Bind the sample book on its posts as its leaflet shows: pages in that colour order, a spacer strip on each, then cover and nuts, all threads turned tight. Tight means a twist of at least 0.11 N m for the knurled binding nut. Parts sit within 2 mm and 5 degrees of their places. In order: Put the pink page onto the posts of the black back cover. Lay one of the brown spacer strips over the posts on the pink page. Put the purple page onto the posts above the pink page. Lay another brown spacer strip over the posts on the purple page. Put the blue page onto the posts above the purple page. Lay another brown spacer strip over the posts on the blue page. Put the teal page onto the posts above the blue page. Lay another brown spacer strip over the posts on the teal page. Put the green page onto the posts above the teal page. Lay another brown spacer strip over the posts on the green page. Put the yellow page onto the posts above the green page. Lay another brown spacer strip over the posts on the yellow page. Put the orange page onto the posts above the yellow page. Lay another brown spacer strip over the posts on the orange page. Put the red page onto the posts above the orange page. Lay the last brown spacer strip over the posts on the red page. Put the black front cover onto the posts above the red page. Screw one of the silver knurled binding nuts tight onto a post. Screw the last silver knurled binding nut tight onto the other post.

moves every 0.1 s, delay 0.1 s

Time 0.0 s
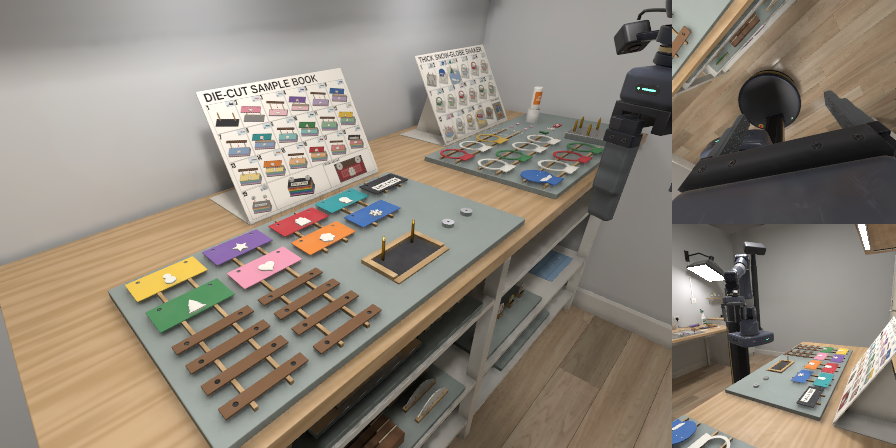C530 R577546334500600500593500537110e552452261

hold
B502497500
B508491500
B515482500
B523472500
B529464500
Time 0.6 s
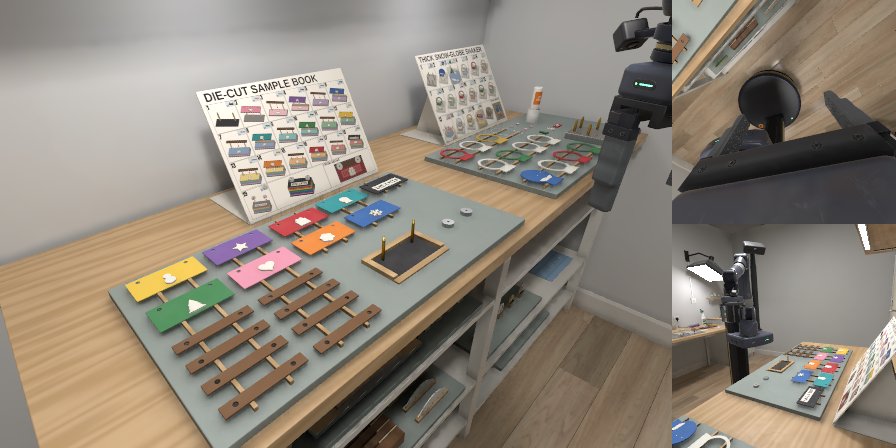C530 R580546339500600500593500537110e555452266

B534459500
B538455500
B541452500
B541451500
B540452500
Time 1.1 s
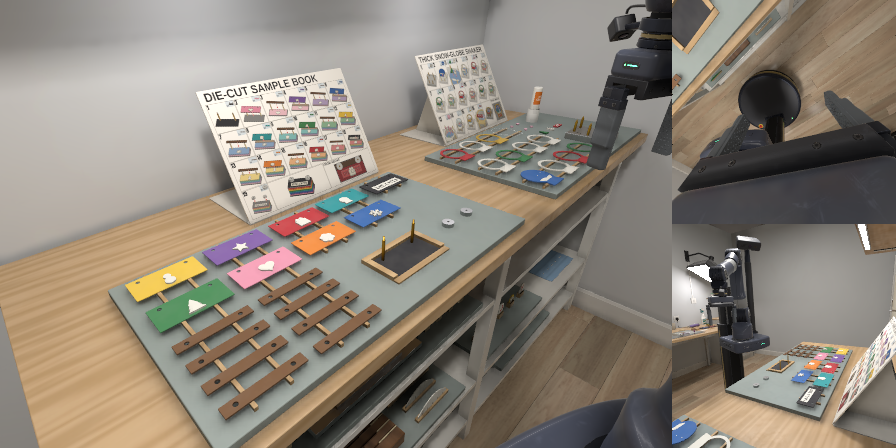C530 R594546364500600500593500537110e569452292

B537455500
B534458501
B529464501
B524472500
B516481499
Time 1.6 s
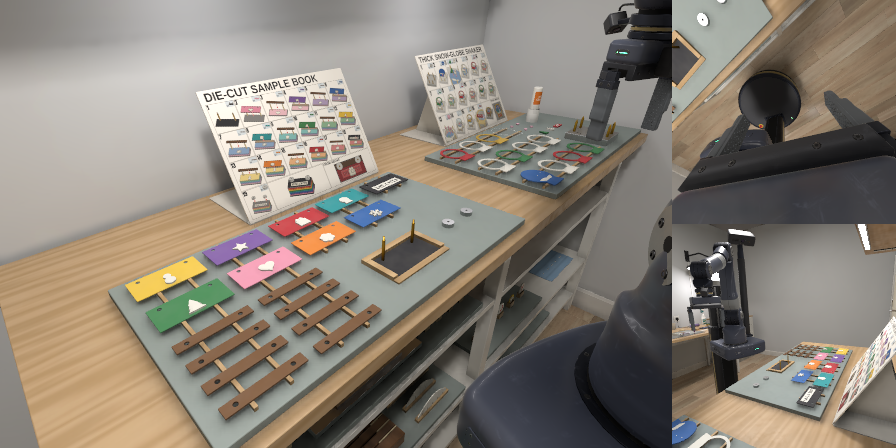C530 R609546392500600499593501537110e584452319

B508490500
hold
hold
hold
hold
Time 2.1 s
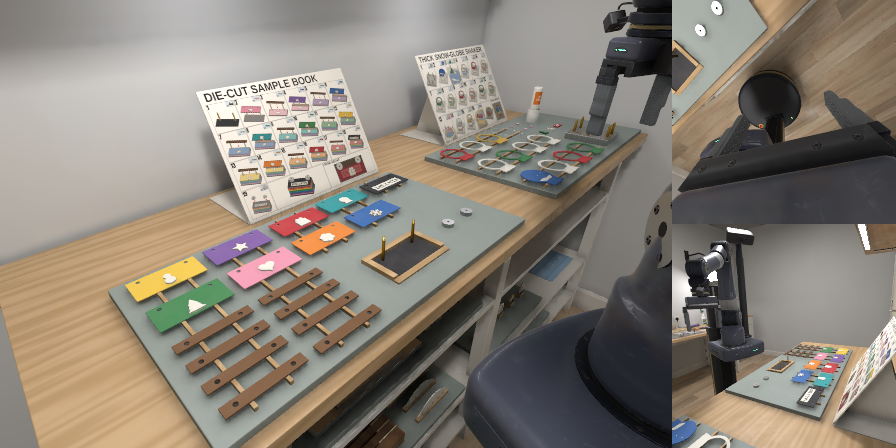C530 R612546397500600500593500537110e587452325

hold
R492500499500504500460
R482500497500508500500
R470501496500512500500
R462503495500516500500
R456506495500517500500
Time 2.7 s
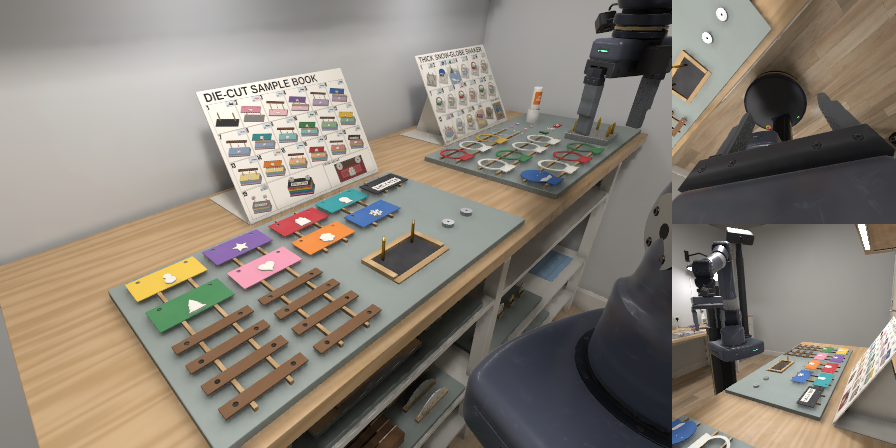C530 R604547397500600500596500527088e585452323

R453508494500517501500
R452510494500518501500
R452512494500518501500
R453515494501517501500
R454517494500517501500
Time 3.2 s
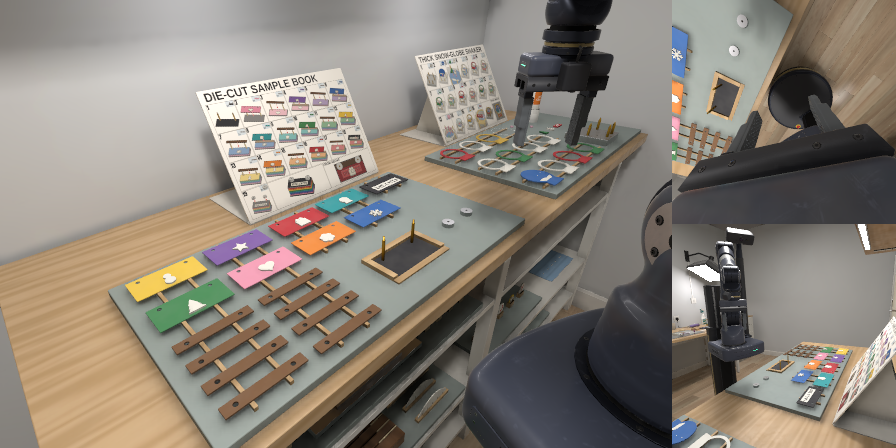C530 R579551394500600500600500493070e582452321

R454519495500518501500
R455521495500518501500
R456522495500518501500
R457523495500517501500
R458525495500517501500
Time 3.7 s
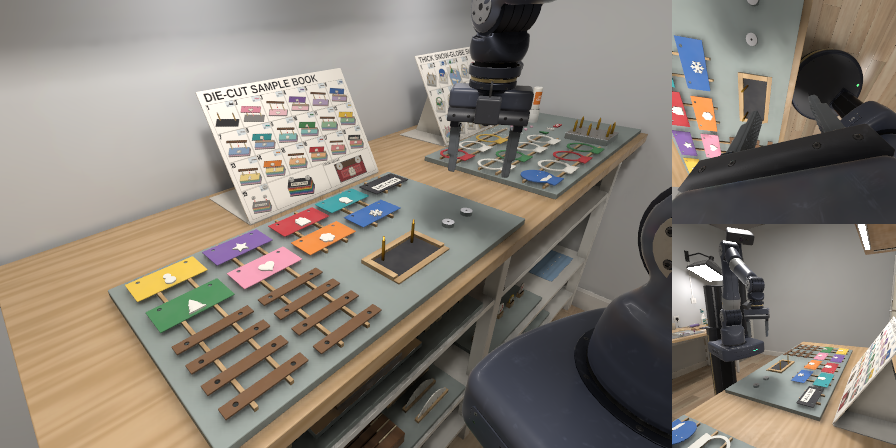C530 R554562392500600500592500461070e576453328

R459526495500518501500
R463525496500518501500
R468522496500517501500
R477517497500514500500
R484512498500510500500
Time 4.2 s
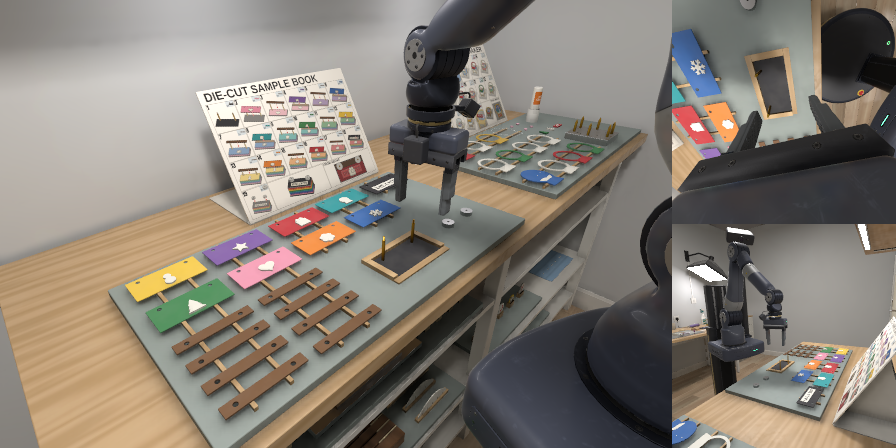C530 R534574390500600500576500435070e565457339

R491507499500505501500
R495504500
hold
hold
hold
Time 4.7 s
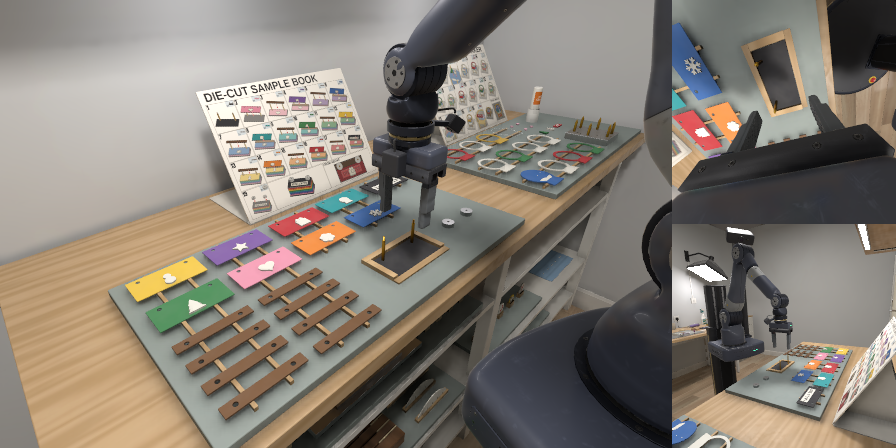C530 R527580389500600500568500426070e561459342

R501500499
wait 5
R492501499
R482504498
R471507497
R462509496
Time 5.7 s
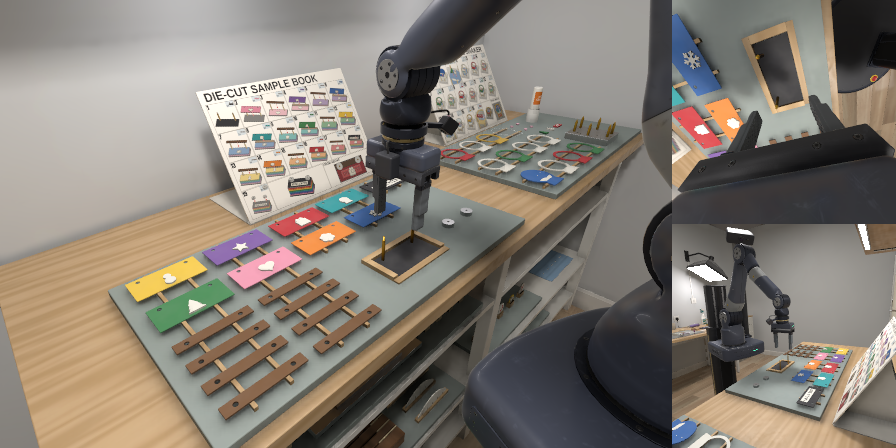C530 R523581389500600500568500426070e558460343

R455510495
R451511495
R450511495
R451511495
R451511495
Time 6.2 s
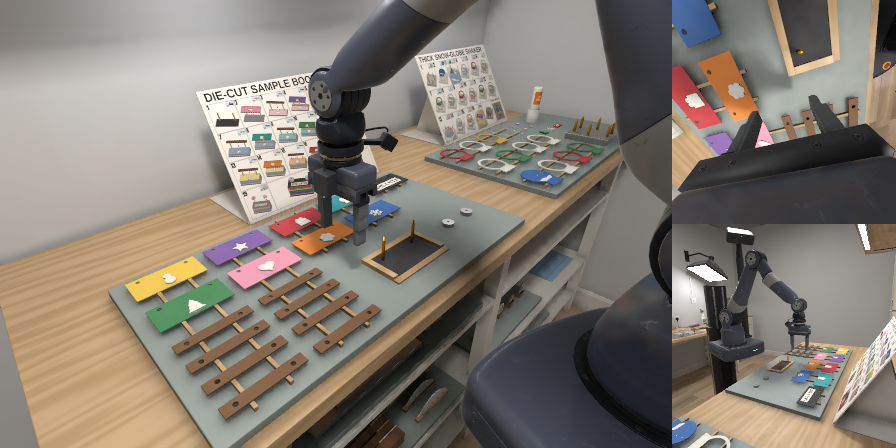C530 R499586387501600500568500426070e543468347

R452511495
R455510495
R462508496
R471506497
R480504498
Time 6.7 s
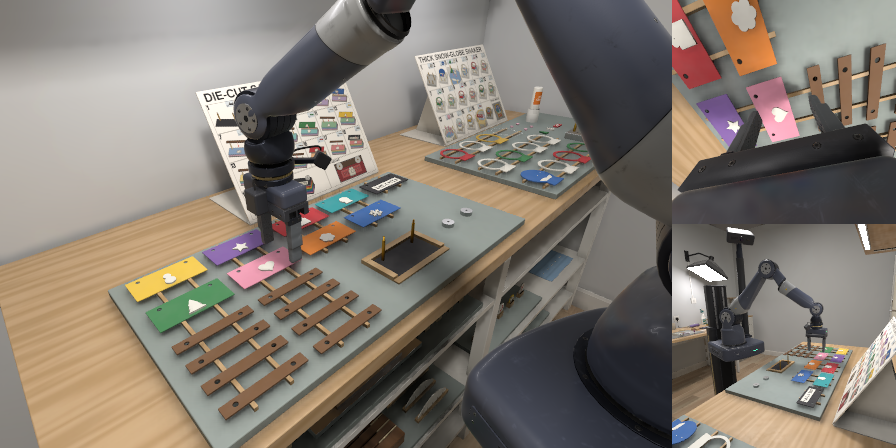C530 R473593385501600500568499426070e527480348

R488502499
R494501499
hold
R500499499
hold
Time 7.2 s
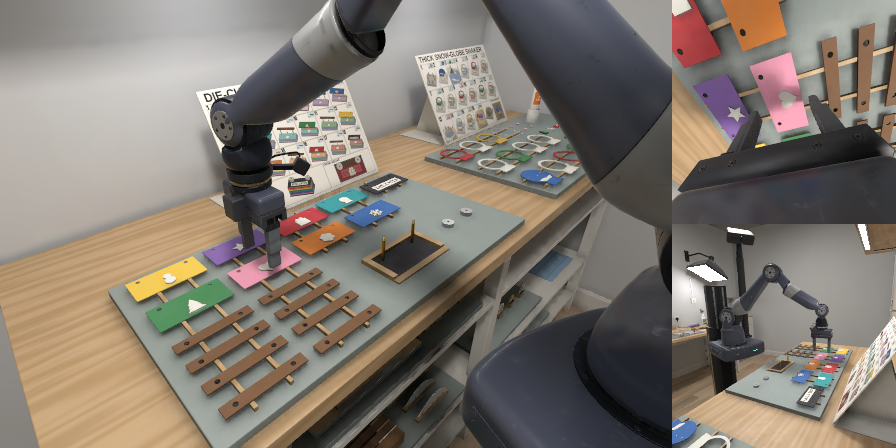C530 R466594384500600500568500426070e523484348

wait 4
R502499499
hold
R502498500
hold
hold
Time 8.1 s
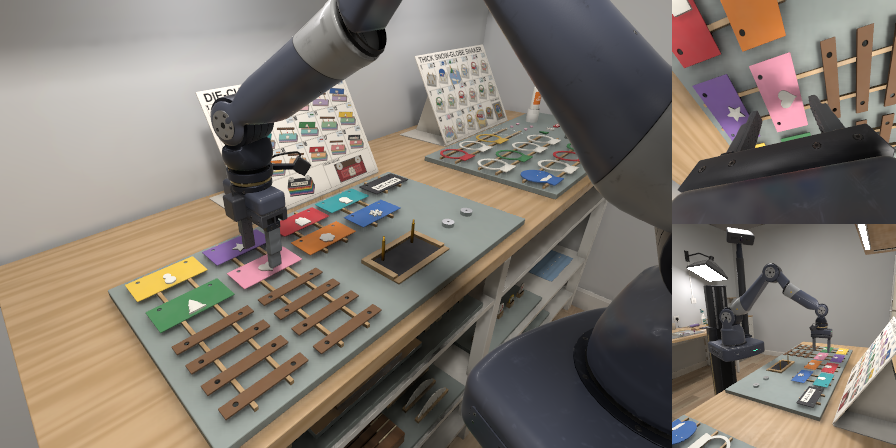C530 R467594384500600500568500427070e523483348

R503505501
R504510503
R504512503
R502511501
R501508500
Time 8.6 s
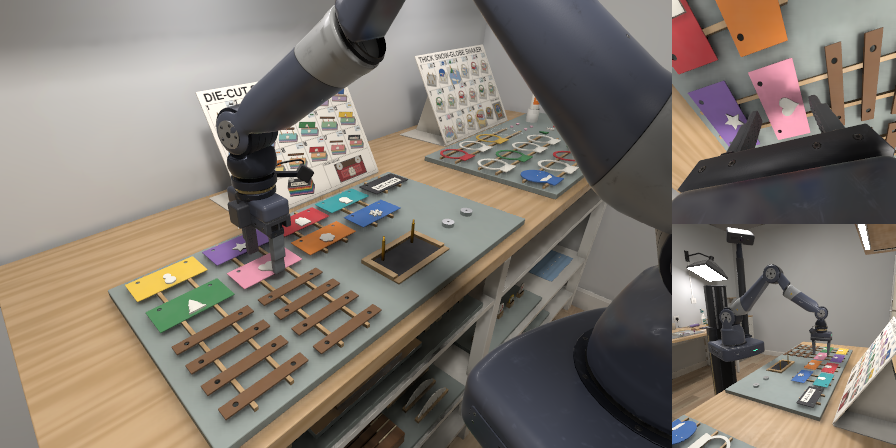C530 R468598385500600500568500427070e523485350

R501504500
R501501500
hold
R501500499500500500483
hold
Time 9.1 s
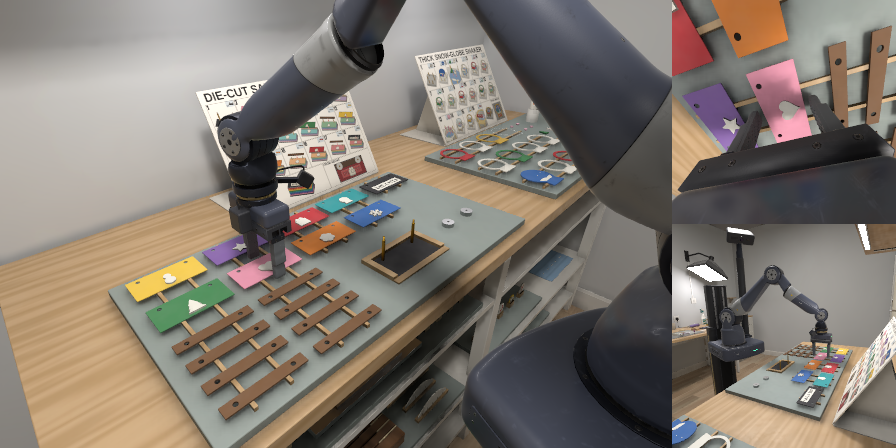C530 R468600385500600500568500427070e522486350

hold
hold
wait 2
R501492500
R503484500
R511478501
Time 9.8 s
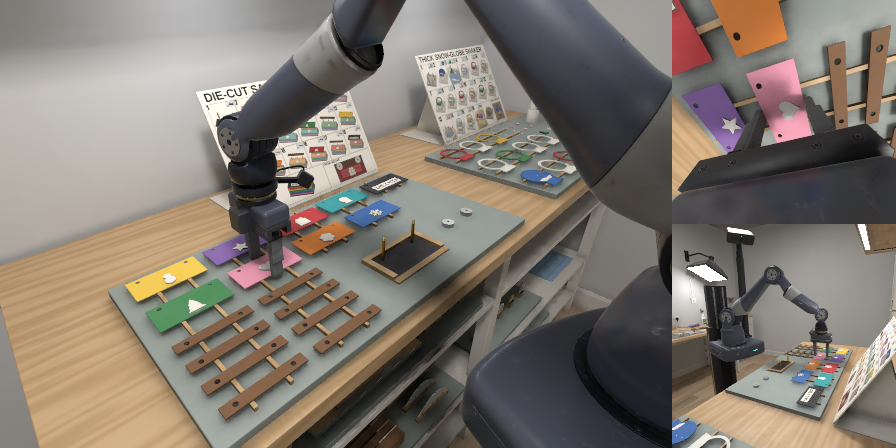C530 R468599385500600500568500427057e522486350

R521474503
R534475505
R544479506
R550485507
R552491507
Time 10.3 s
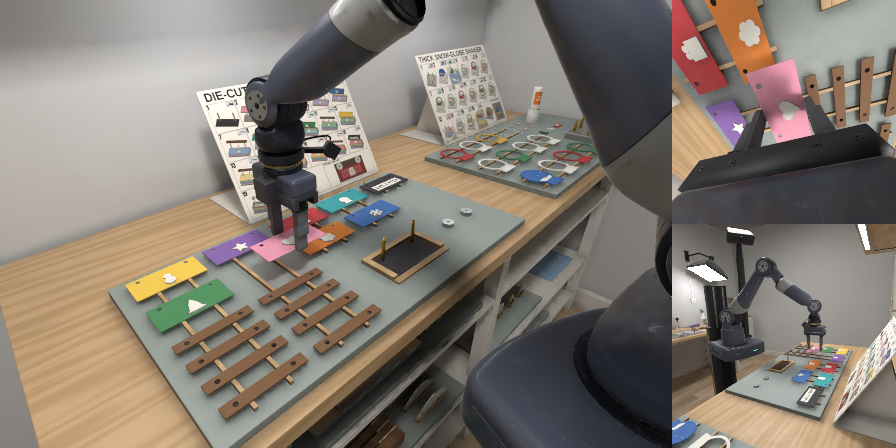C530 R481587387500600500568500427057e534474348

R552496507
R552498507
R552499508
R552500508
R547501507
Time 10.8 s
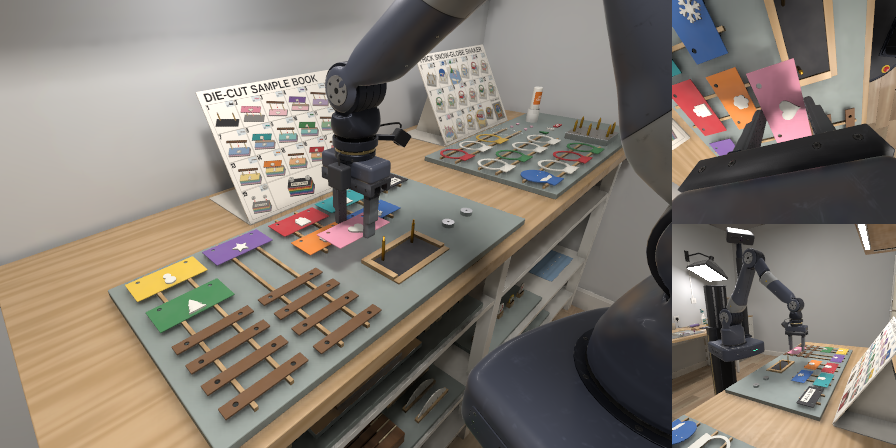C530 R510585391500600500568500427057e549465347

R542503505
R531503504
R522502503
R513502502
R508501501
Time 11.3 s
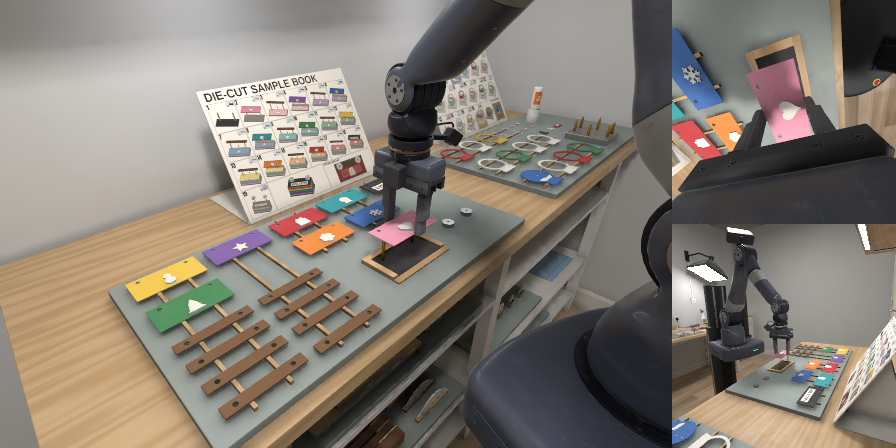C530 R529586393500600500568500427057e559462348

hold
hold
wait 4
R500500499
hold
hold
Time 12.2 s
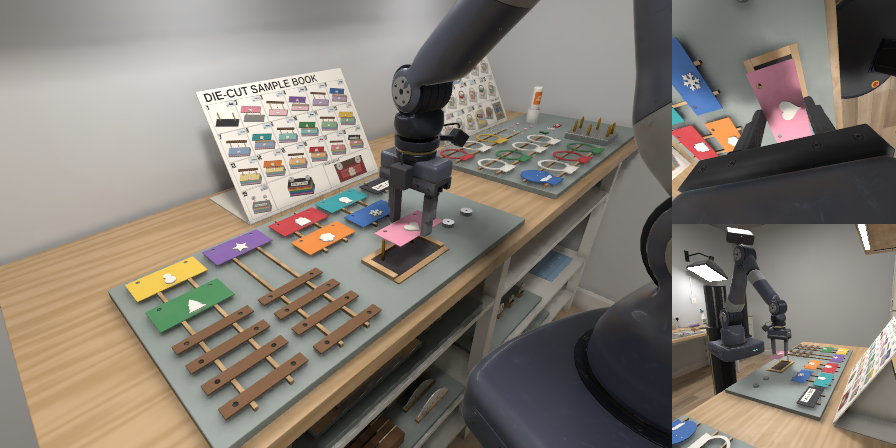C530 R531587393500600500568500427057e559462348

R501500500
hold
R501501500
R501503500
R501506500
R500507500
R500508500
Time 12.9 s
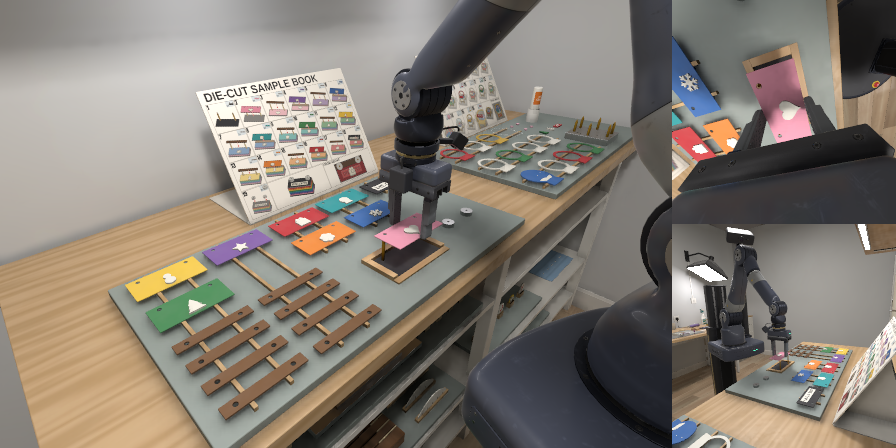C530 R531589393500600500568500427057e558463349

R501510500
R501514500
R501516499
R501516499
R501512499
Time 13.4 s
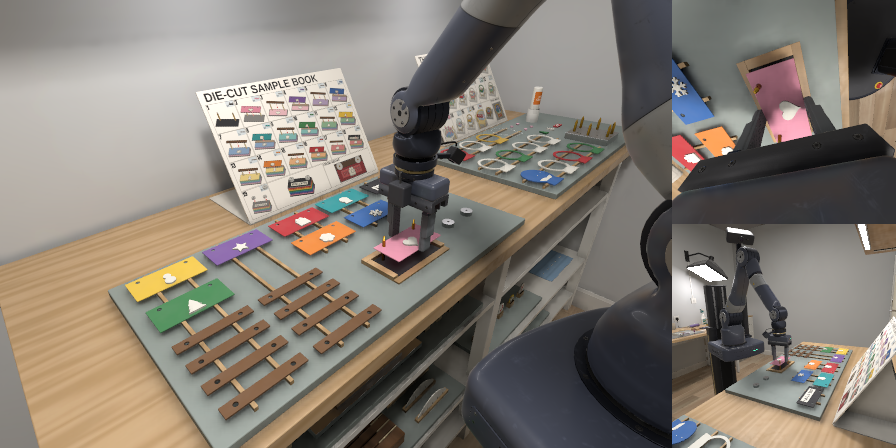C530 R531595394500600500568500427057e556466354

R501508500
R501504500500500500510
R500502500
hold
hold
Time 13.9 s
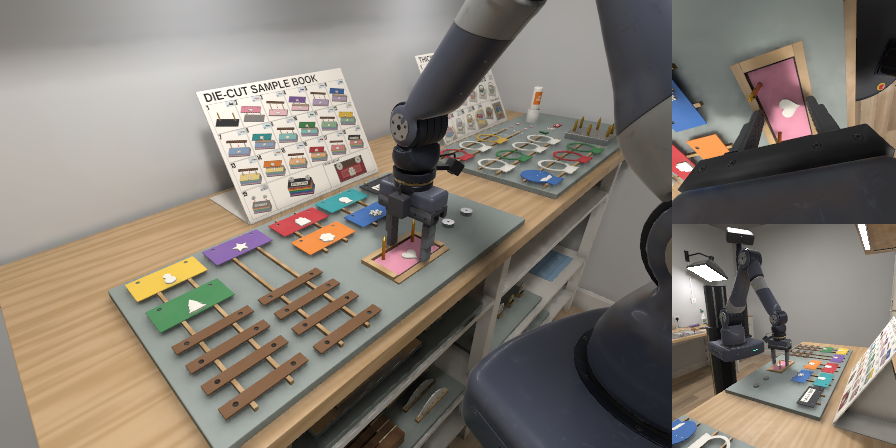C530 R531600394500600500568500427067e554468356

hold
hold
R501492499
R501483499
R501473499
R499468498500500500462
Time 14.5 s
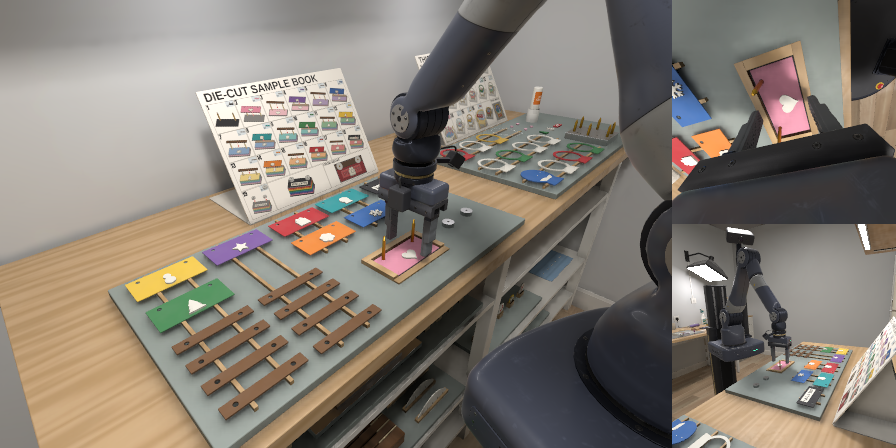C530 R531596393500600500568500427067e555467354

R491476489
R480487478
R471494467
R466498462
R464503460
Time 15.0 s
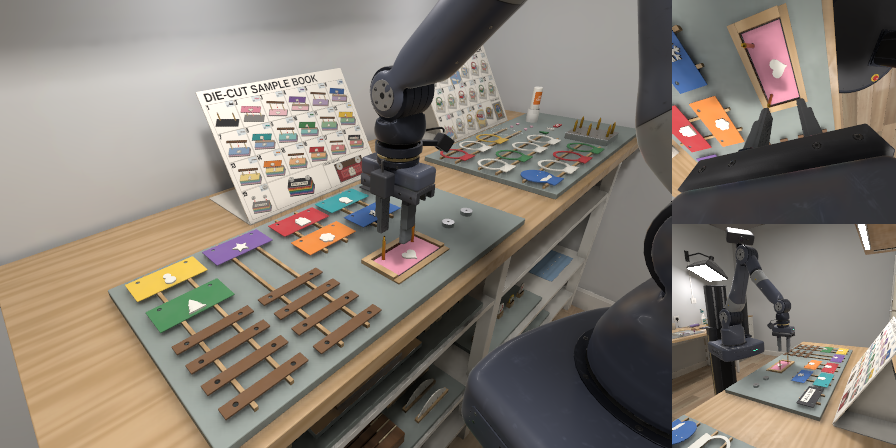C530 R523586385500600500568500427038e556461343

R465507461
R465510461
R465511461
R468511464
R472510469
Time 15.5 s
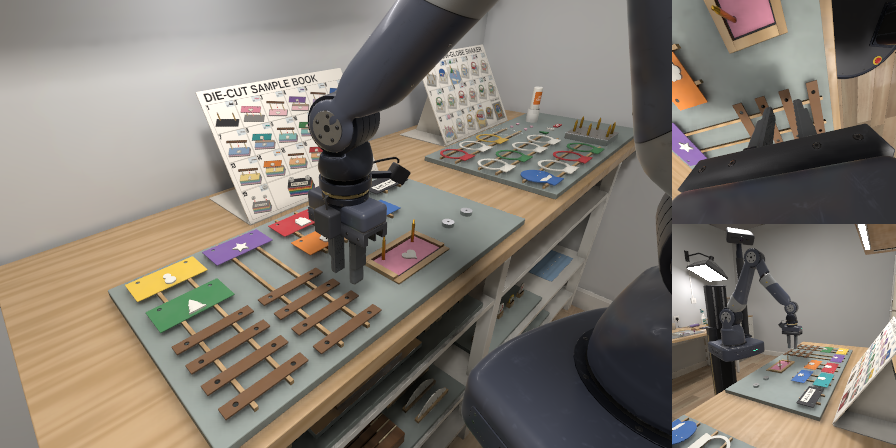C530 R501590362501600500568500427029e545463336

R479508477
R486505485
R492502491
R496501495
R499500497
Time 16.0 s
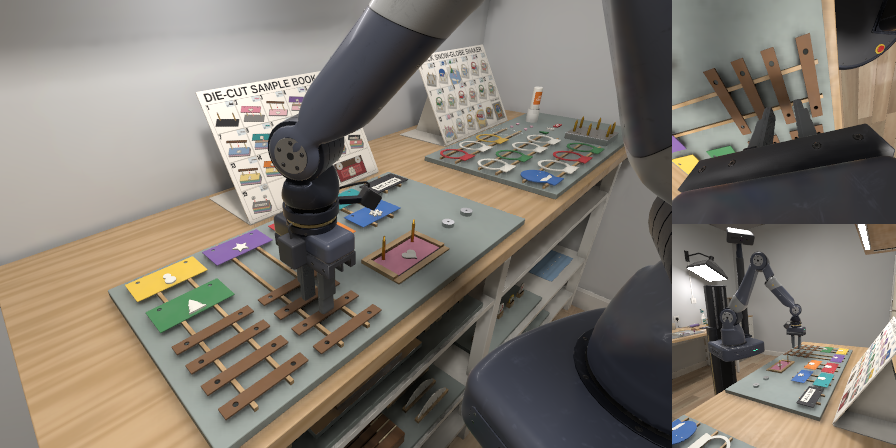C530 R492594353501600500568500427029e537466332

R500500499
hold
hold
R501499500
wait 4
R502499500
hold
hold
hold
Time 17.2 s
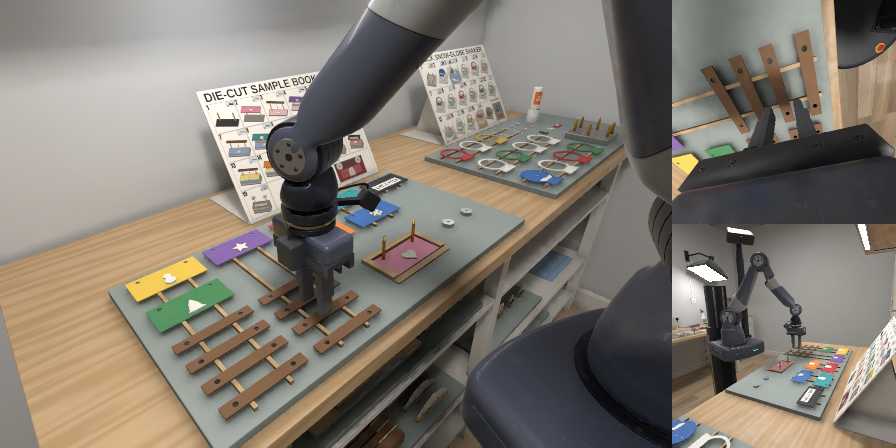C530 R491594352500600500568500427029e536466332

R499505498
R497511496
R497513496
R499511498
R501508500
R501504500500500501500
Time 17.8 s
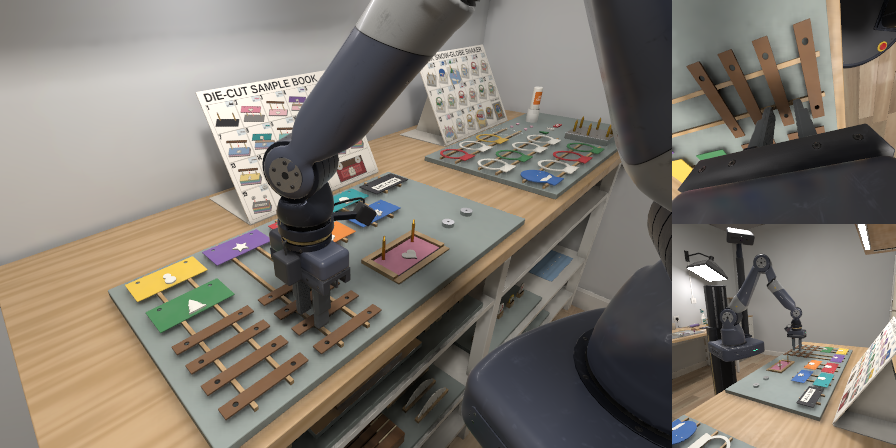C530 R490599351501600500568500427029e532469332

R501502500
hold
hold
R501499500500500500484
hold
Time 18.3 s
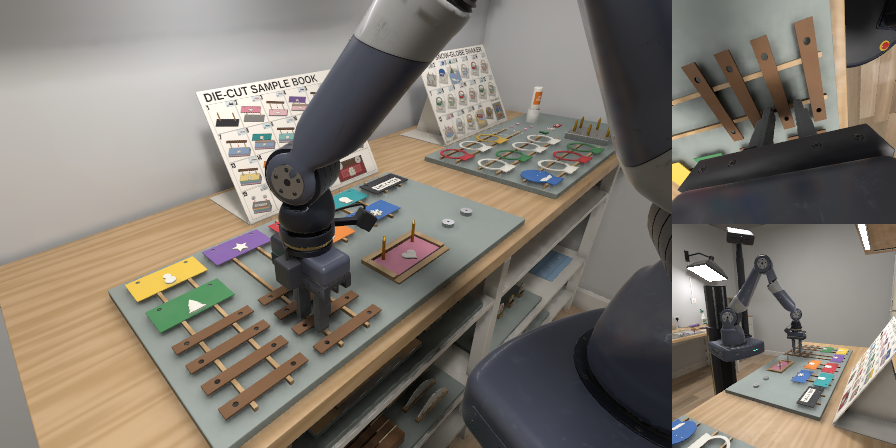C530 R490600351500600500568500427029e531470333

hold
hold
hold
hold
R502493500
R503485502
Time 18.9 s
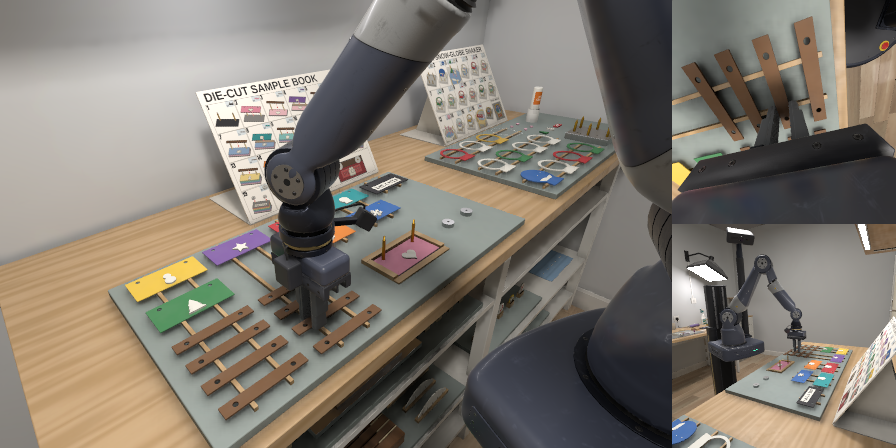C530 R490600351500600500568500427017e531470333

R507478508
R513475516
R521476526
R527479535
R530486540
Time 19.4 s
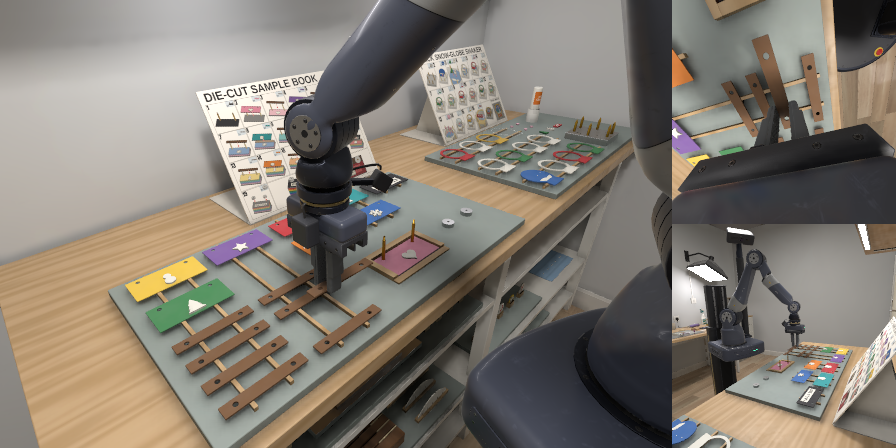C530 R496589357500600500568500427017e542464333

R531492541
R532496542501499499500
R531499541
R529501538
R525503533
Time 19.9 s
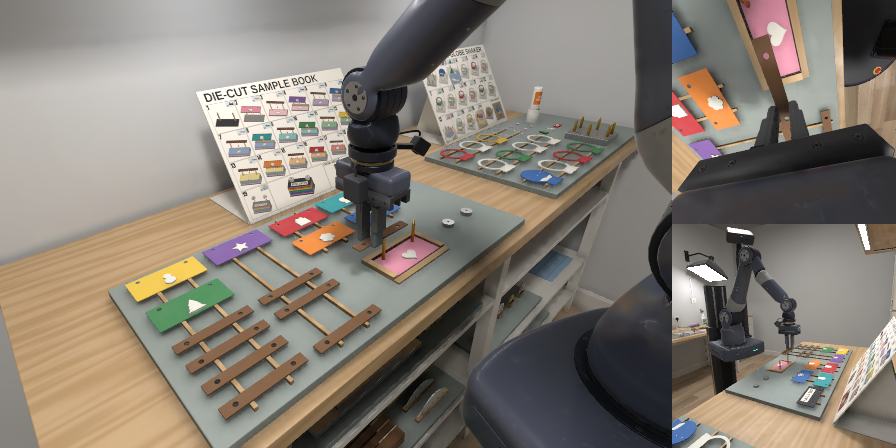C530 R514585382500600500569500427017e552462341

R520503525
R514503518
R508502511
R504501505
R502500502
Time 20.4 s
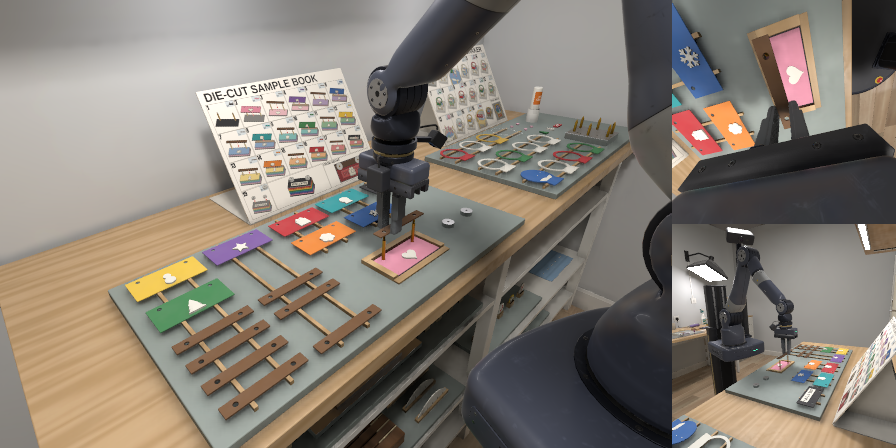C530 R522587392500600500568500427017e555464348

hold
hold
R501499499
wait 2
R501502499
R501504500
R501506500
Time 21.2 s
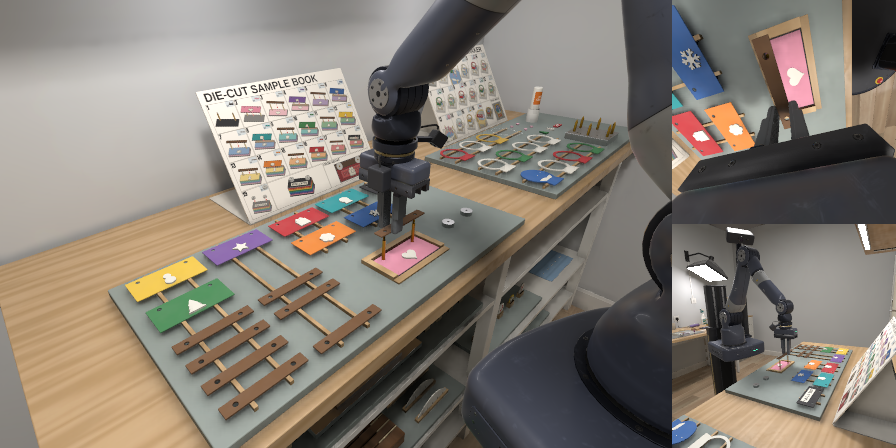C530 R522587392500600500568500427017e555464348

R501507500
R501508499
R501510499
R501514500
R501518500
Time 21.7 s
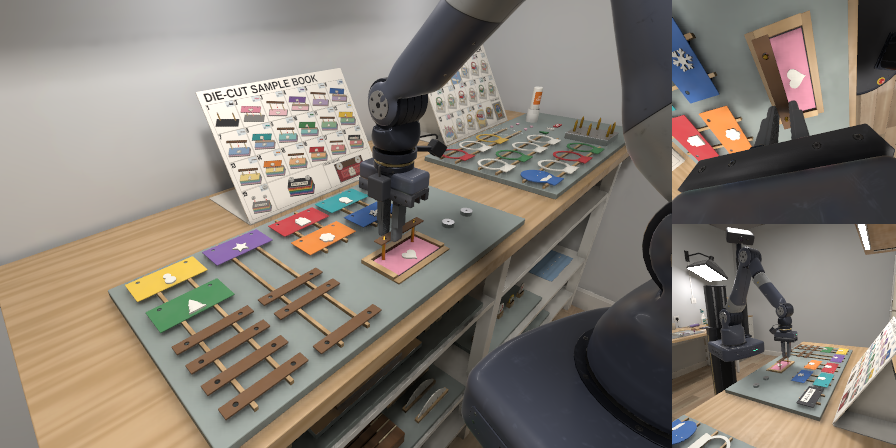C530 R522591392500600500569500427018e553465351

R501516500
R501512500
R501508500
R501504500500499500510
R501502500500499500508
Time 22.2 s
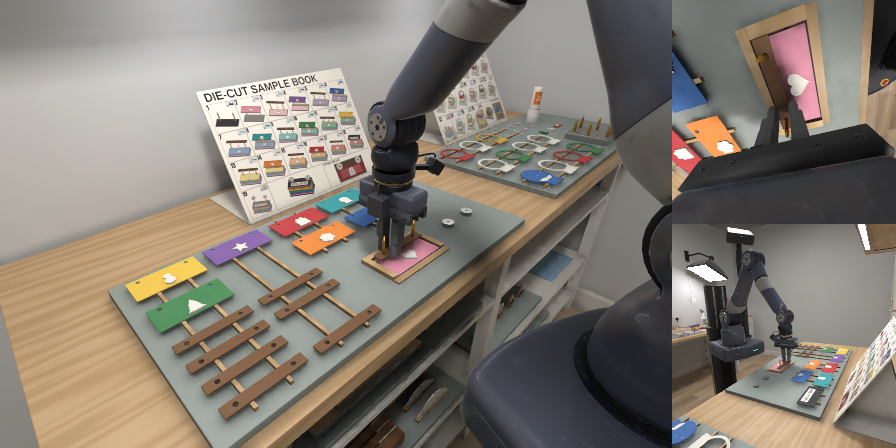C530 R522599392500600500568500427017e550469355

hold
hold
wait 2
R501492500
R501483500
R500473499
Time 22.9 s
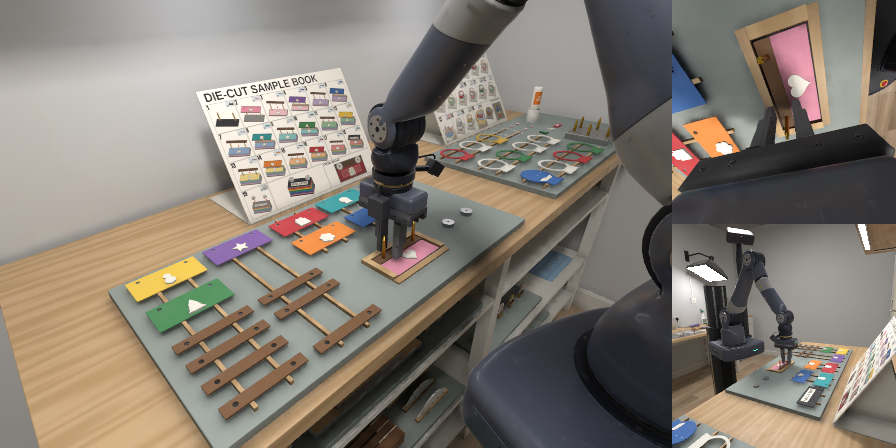C530 R523600392500600500569500428025e550469355

R498468499500501500540
R485475501500501500540
R470486503500500500540
R456494505500500500534
R448498505
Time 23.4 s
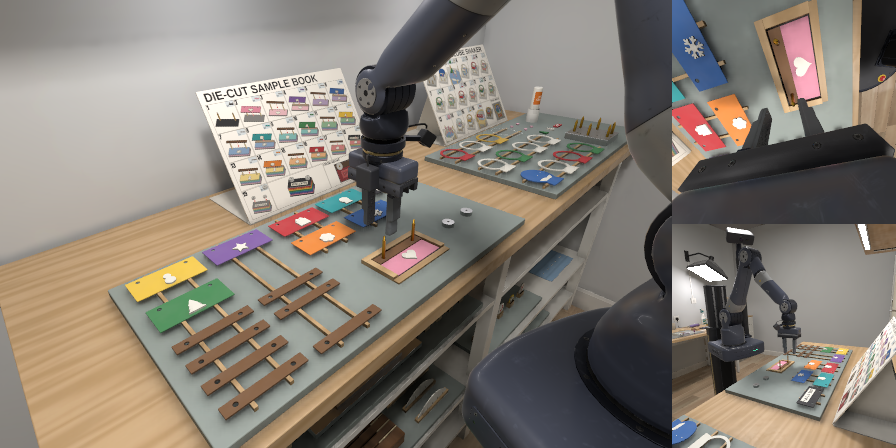C530 R518587393500600500568500427040e552465349

R446503505
R446506505
R446508505500500501500
R445508505
R446509506
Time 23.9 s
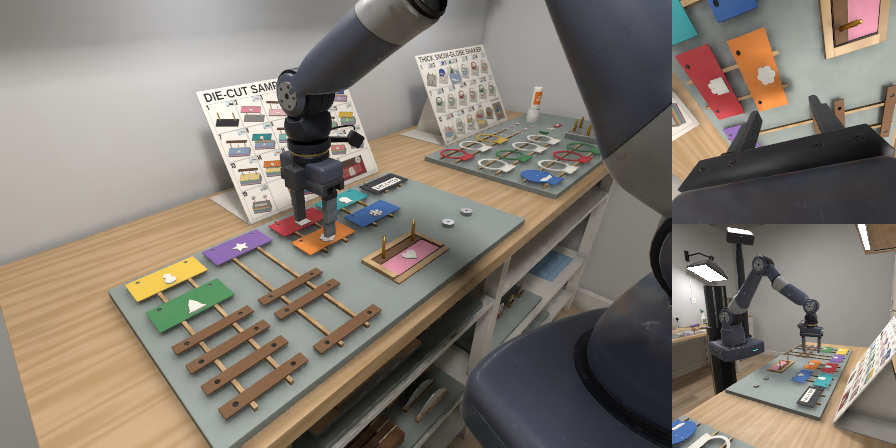C530 R489588396501600500568500427070e535476353

R447509506
R452508504500501501500
R459506504
R469504503
R478503502
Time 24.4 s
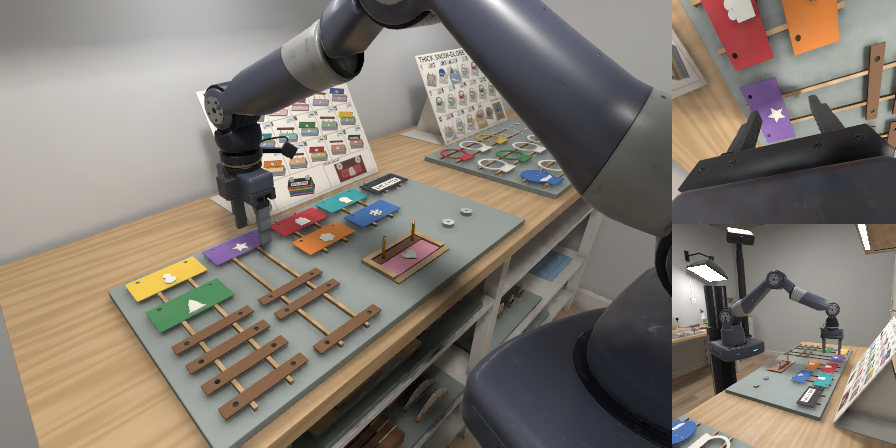C530 R460593400501600500568499427070e519495356

R487501501
R494500501
R498499500
R499499500
hold
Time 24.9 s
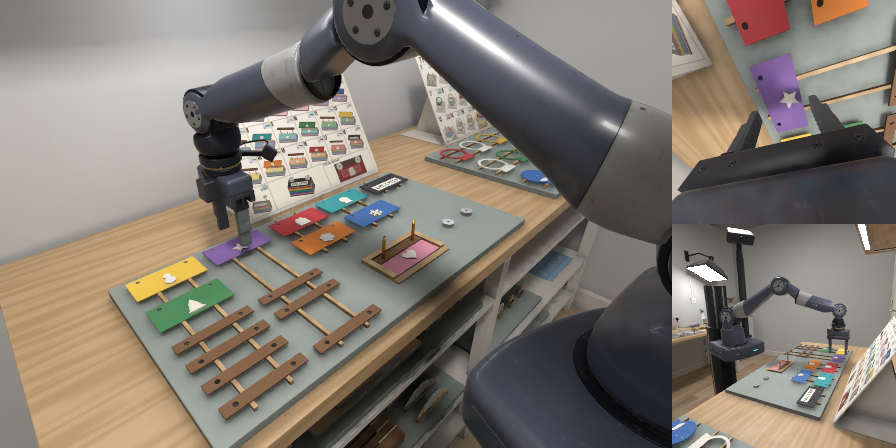C530 R451594401500600500568500427070e515501357

hold
hold
R503505501
R504510503
R503513502
R501511501
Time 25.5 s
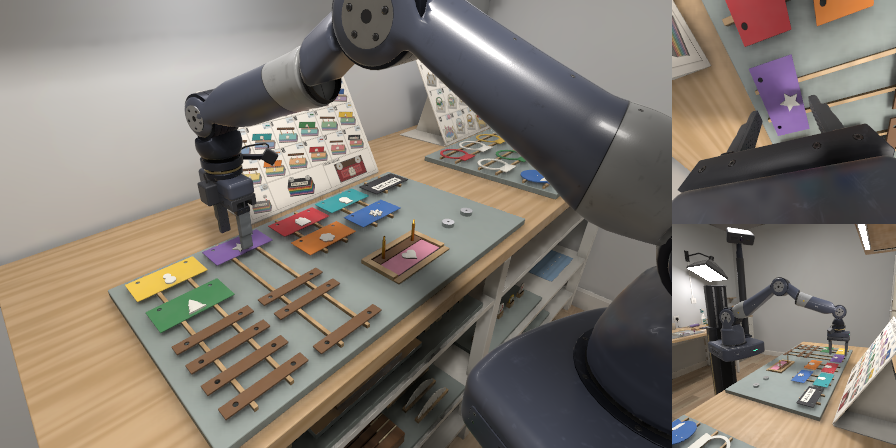C530 R451596402500600500568500427070e515502358

R501508500
R501504500
hold
hold
R501499499500500500484
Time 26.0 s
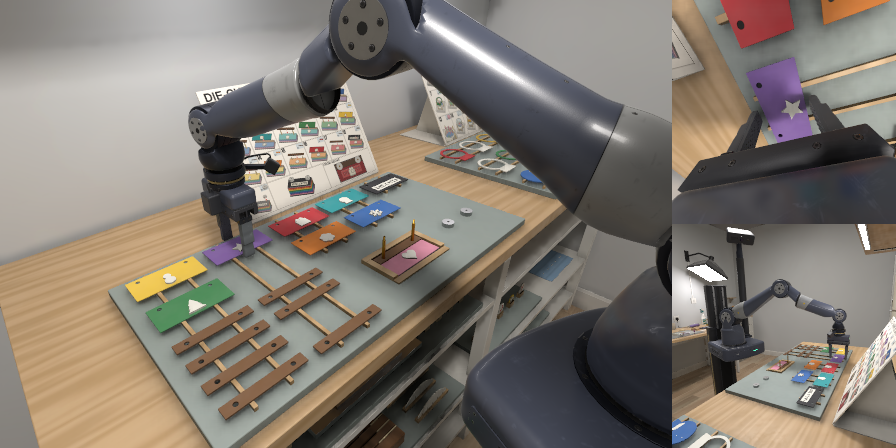C530 R451601402500600500568500427070e514505359

hold
hold
R501499500
hold
hold
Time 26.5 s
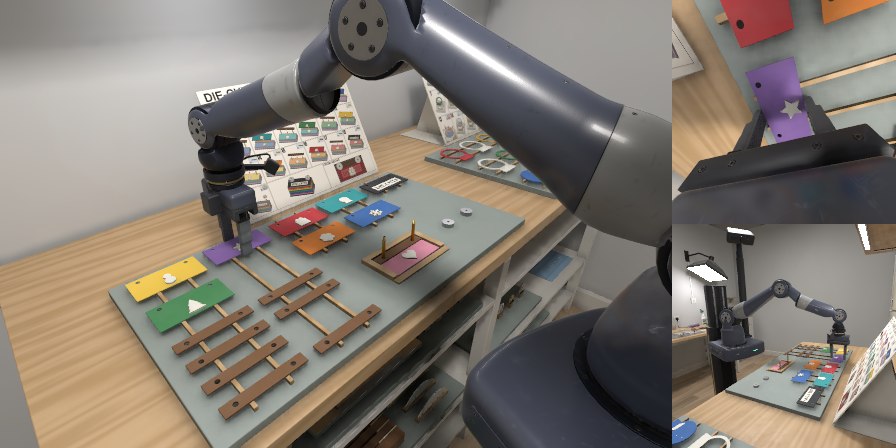C530 R451601402500600500568500427057e514505359

R502492499
R504484499
R512476499
R522473498
R535474496
R546479495
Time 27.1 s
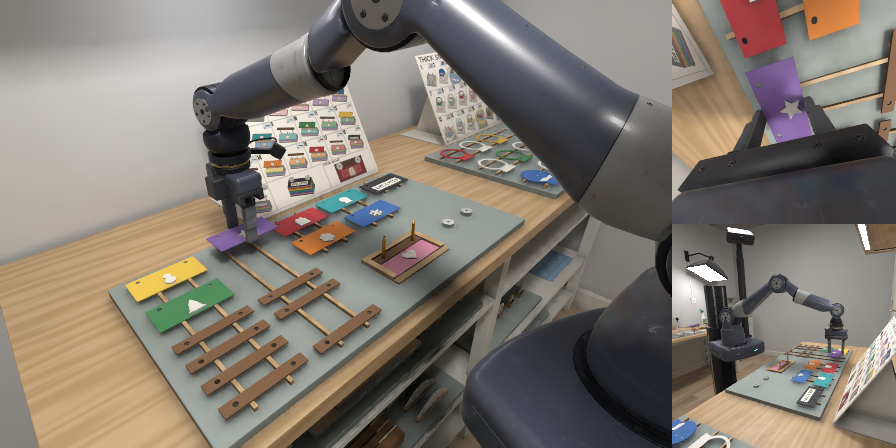C530 R456592402500600500568500427057e518496357

R554485495
R555492495
R556496495
R556498494
R556499494
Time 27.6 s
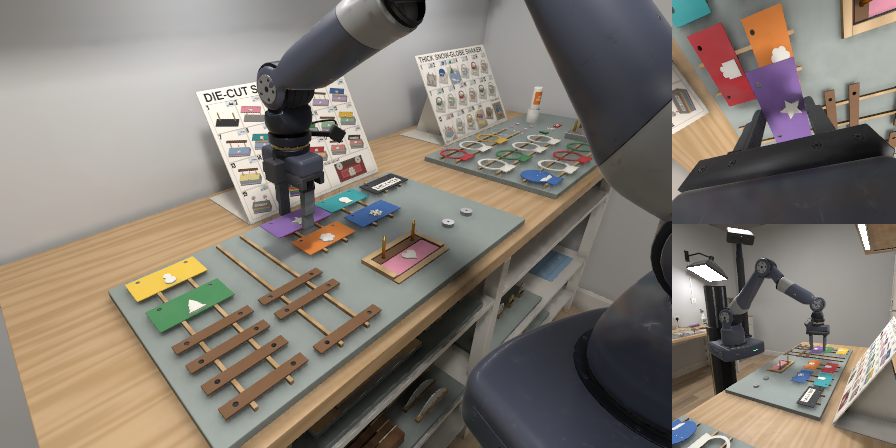C530 R484585399500600500568500426057e535476353

R556500495
R556500495
R554500495
R549501495
R543502495
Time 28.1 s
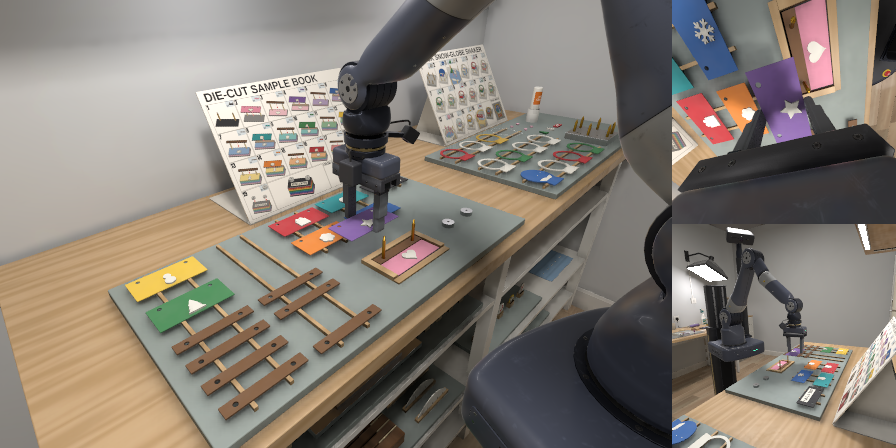C530 R514586395499600500568500427057e551466349

R534502497
R524502498
R514502499
R508501499
hold
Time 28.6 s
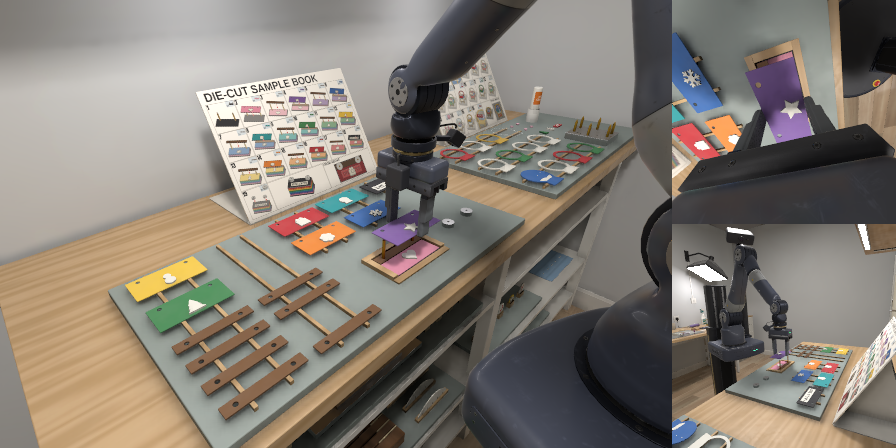C530 R530587393500600500568500426057e559462348

hold
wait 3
R500500499
hold
hold
hold
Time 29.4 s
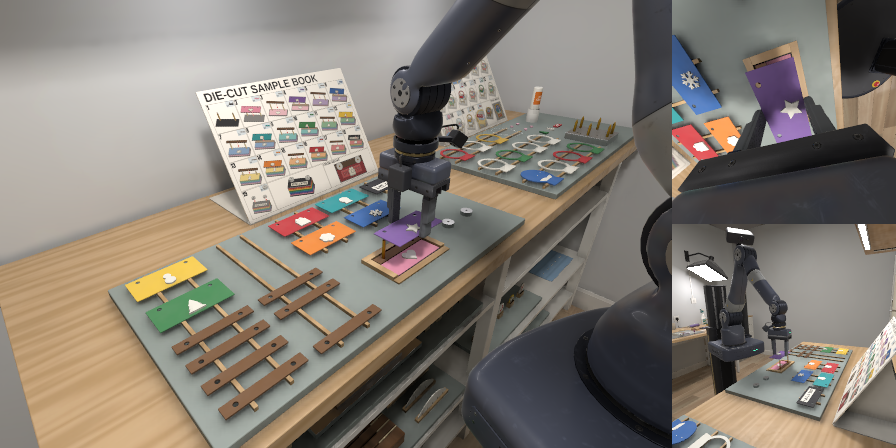C530 R530587393500600500568500426057e559462348

R501502500
R501504500
R501505500
R501506500
R501508500
R501511500
